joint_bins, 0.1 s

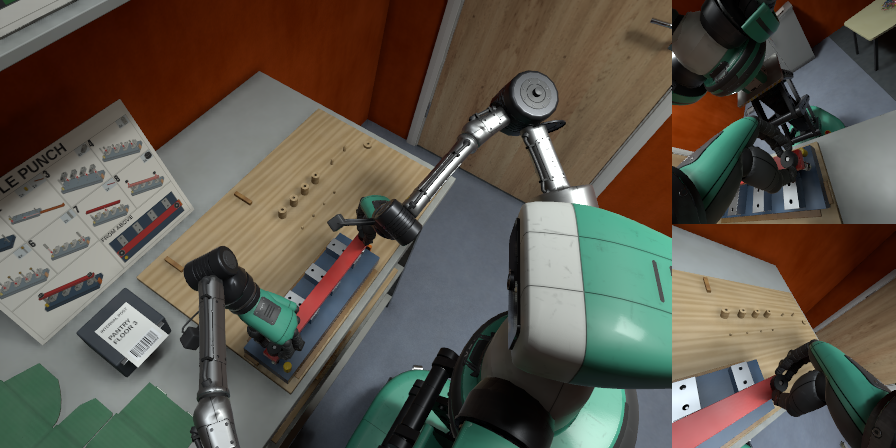R joints 130 39 -112 128 81 -101 135, 423 -141 963, 1 1 -100, 62 -78 0, 20, tips 15 29 124, 24 64 126, 5 63 125, -10 43 56, -22 42 51. L joints 116 42 -106 91 135 -103 -117, 427 166 963, -1 -1 -100, 97 24 -1, 21, tips 16 -28 124, 23 -64 126, 6 -63 125, -10 -43 55, -22 -42 51. Torso joints 207. Base. Camera 228 394 1813, 25 -50 -83, -83 -55 8

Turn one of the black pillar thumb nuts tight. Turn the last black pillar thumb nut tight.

133 118 120 117 145 129 146 14 128 128 128 128 128 128 128 128 128 128 128 128 128 128 128 127 122 128 129 119 120 109 15 128 127 128 128 128 128 128 128 128 128 128 128 128 128 128 129 128 128 128
